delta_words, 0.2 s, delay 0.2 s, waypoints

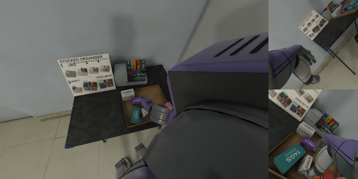R 68 560 228, 0 100 0, -24 0 97, 43, tips 15 7 124, 15 86 125, 6 44 74, -10 40 66. L -467 536 -199, -18 96 20, 2 21 -98, 40, tips 15 -19 124, 24 -74 125, 6 -75 125, -10 -40 66. Base. Head -35 55. Camera 1417, 0 82 57, 100 0 0

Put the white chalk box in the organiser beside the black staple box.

R right 1 down 30 away 1 tipaway 0 open 1t500501500i500501500m500501499r500500500 L right 0 tipaway 0 close 1t500500500i499499500m500499500r500500500 B499500500
